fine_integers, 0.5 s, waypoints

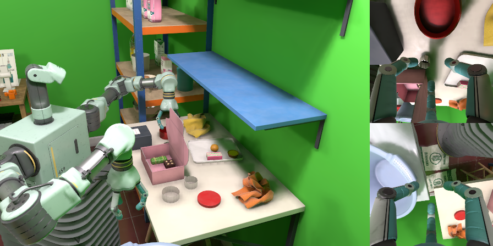R 427 -145 191, 0 0 -100, 0 100 0, 58, tips 0 -37 146, 32 18 147, -32 18 146. L 280 556 101, 10 -20 -97, 39 91 -15, 62, tips 0 39 146, 34 -19 146, -34 -20 147. Base. Camera 840 -786 846, -30 84 -44, 94 34 1
42675,-14487,19131,7,-31396,19,5751,0,-3679,14625,3173,1821,14650,-3208,1824,14649,27959,55572,10131,5800,29303,-2682,6233,0,3926,14639,3411,-1925,14603,-3368,-1978,14655,0,0,0

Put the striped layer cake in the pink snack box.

42696,-14531,19119,6,-31406,28,5753,0,-3748,14628,3158,1831,14612,-3227,1826,14612,47921,51861,6968,8423,29480,-77,6262,0,3937,14638,3432,-1929,14602,-3395,-1983,14654,-9,9,-4
